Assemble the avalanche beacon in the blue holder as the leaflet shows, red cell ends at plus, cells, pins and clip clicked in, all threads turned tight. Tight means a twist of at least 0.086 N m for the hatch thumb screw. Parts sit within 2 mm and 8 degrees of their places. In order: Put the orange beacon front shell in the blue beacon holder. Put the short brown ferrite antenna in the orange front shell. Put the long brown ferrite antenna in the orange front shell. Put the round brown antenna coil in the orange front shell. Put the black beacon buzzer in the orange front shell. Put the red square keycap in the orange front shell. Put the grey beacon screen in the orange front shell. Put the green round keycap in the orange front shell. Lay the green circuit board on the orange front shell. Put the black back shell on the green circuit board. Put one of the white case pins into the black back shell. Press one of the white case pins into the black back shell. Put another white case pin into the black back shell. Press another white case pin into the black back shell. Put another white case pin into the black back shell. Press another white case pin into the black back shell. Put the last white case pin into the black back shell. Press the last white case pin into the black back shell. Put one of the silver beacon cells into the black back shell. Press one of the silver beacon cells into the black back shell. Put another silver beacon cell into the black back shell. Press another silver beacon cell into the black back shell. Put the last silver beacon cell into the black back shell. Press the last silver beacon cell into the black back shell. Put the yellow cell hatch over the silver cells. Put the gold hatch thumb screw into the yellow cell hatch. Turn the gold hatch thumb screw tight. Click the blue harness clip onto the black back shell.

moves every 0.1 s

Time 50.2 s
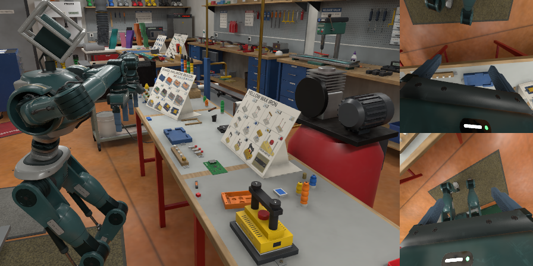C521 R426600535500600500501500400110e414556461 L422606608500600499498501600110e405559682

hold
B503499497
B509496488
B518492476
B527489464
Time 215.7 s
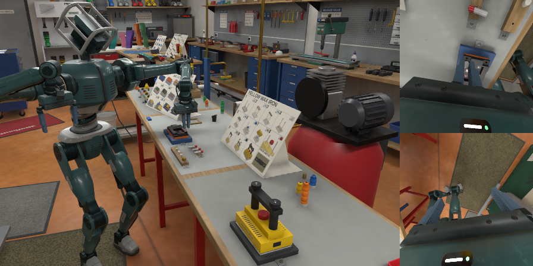C521 R369600530500600500435500424110e297569528 L482636627500600500406500466011e477570701

hold
hold
hold
hold
hold
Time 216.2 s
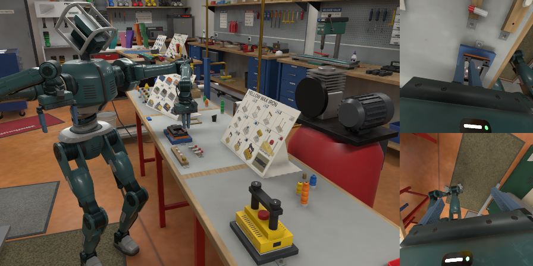C521 R369600530500600500435500424110e297569528 L482636627500600500406500466011e477570701

hold
L499505500
L498510499499499500500
L499511499
L500510500
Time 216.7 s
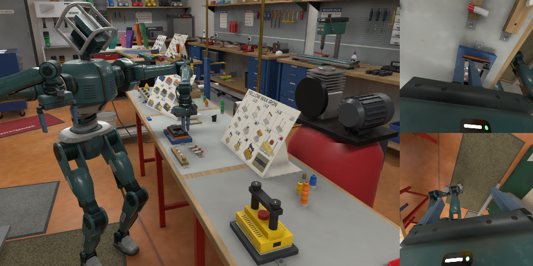C521 R369600530500600500435500424110e297569528 L482639626500600499406500465011e477572701

L500508500
L500507500
hold
hold
hold
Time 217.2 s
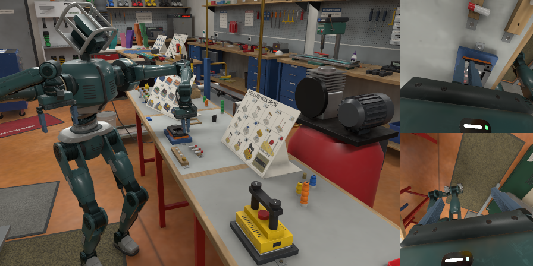C521 R369600530500600500435500424110e297569528 L482641626500600499406500465011e477573701

L500502500500500501510
L500502500500500501505
hold
hold
hold
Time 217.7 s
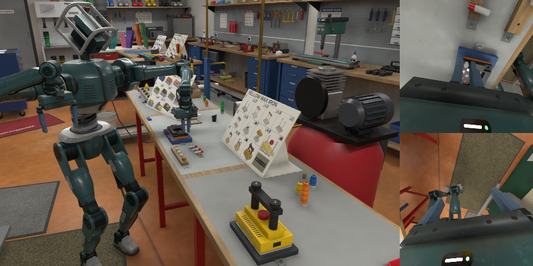C521 R369600530500600500435500424110e297569528 L482641626500600499406499465016e477573701

hold
L499496500
L499492500
L500493500
hold
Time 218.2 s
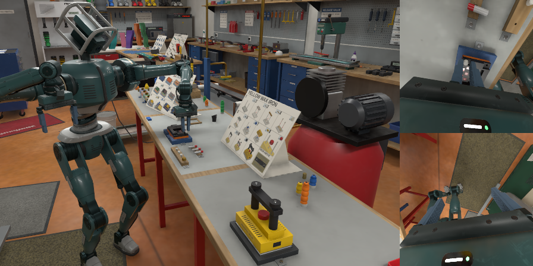C521 R369600530500600500435500424110e297569528 L482639626499600499406499465016e477572701

hold
L500499500500500500485
hold
hold
hold
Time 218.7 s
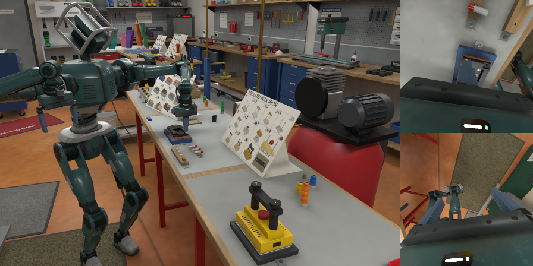C521 R369600530500600500435500424110e297569528 L482639626499600499406499465000e477572701

L501501500
L501502500
L500504500e500497499
L499506500
L499508500
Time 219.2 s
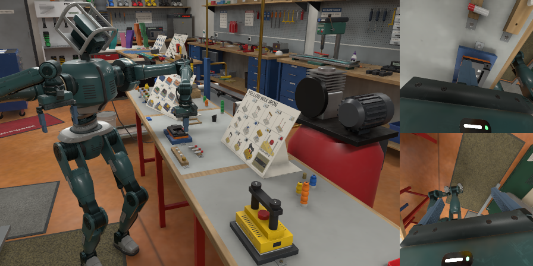C521 R369600530500600500435500424110e297569528 L482640626500600499406499465000e477571701

L500510500
L500511501
hold
L500507500
hold
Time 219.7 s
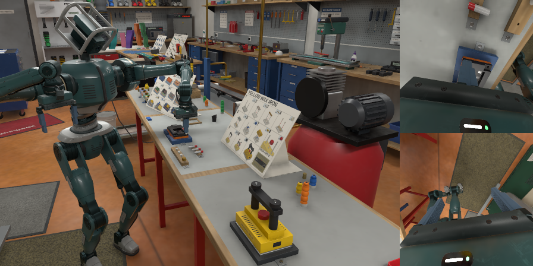C521 R369600530500600500435500424110e297569528 L482641626500600499406499465000e477572701

hold
L500503500
L500499500
L499494499
L498489494
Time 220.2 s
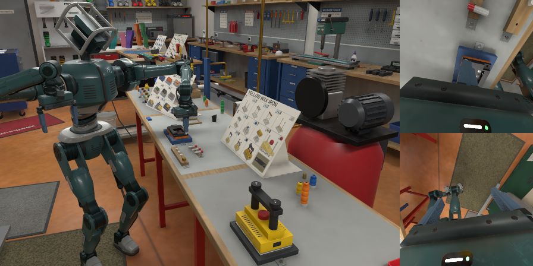C521 R369600530500600500435500424110e297569528 L482640626499600499406499465000e477572701

L495491478
L492496461501501500526
L489500450
L488501445
L488501445
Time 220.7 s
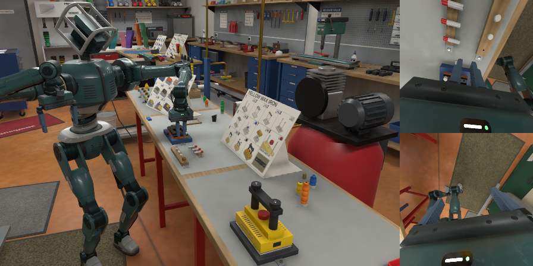C521 R369600530500600500435500424110e297569528 L476638602499600500406499466024e478571680

L488503448
L491507460
L494510473
L498509487
L500506496e498498494
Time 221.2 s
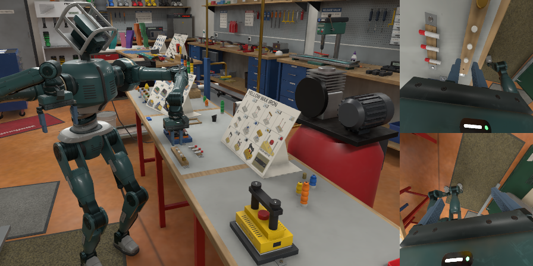C521 R369600530500600500435500424110e297569528 L473642586499600500406499466026e474574661

L500504500e500498500
hold
hold
hold
hold
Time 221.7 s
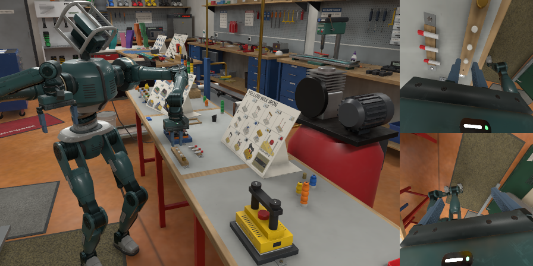C521 R369600530500600500435500424110e297568528 L473642586499600500406499466026e474574660

hold
L500502501
L500504501
L500508501
L500511501500500499500
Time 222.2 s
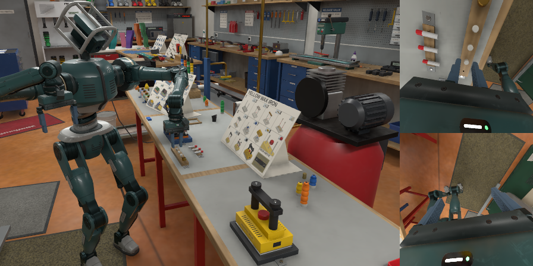C521 R369600530500600500435500424110e297568528 L473645587500600500406500466026e474574661

L500509501
L500506500
hold
hold
L500500500500500500474
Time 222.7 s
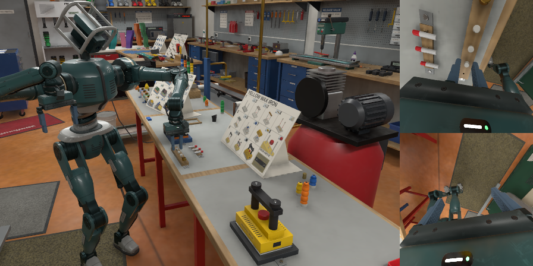C521 R369600530500600500435500424110e297568528 L473647587500600500406500466026e474576660

hold
hold
hold
hold
L500500500
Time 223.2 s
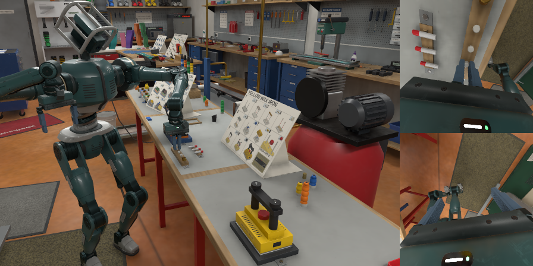C521 R369600530500600500435500424110e297568528 L473647587500600500406500466011e474576660

hold
hold
L500493500
L500484501
L499472509
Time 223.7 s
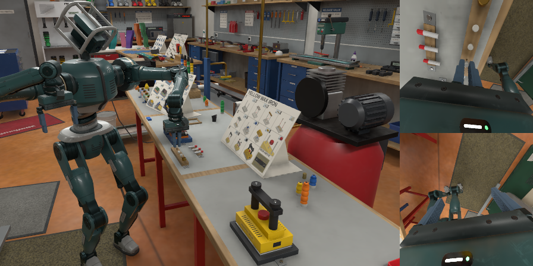C521 R369600530500600500435500424110e297568528 L473642587500600500406500466011e474574661

L498465520
L496471536
L495483549
L494494555
L494500554
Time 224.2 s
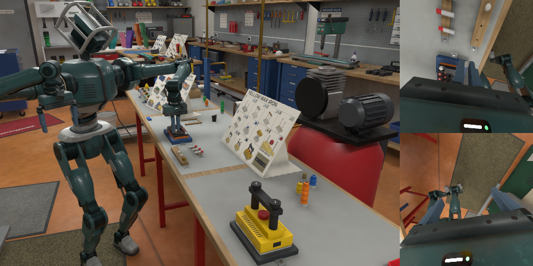C521 R369600530500600500435500424110e297568528 L470632611501600499406500466011e478567683

L494505543
L496508530
L498509516
L500507505
hold
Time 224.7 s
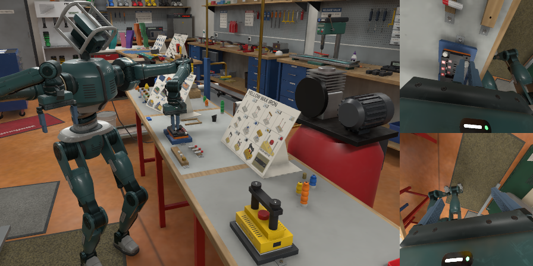C521 R369600530500600500435500424110e297568528 L469635622500600500406500466011e477569696

hold
hold
hold
hold
hold
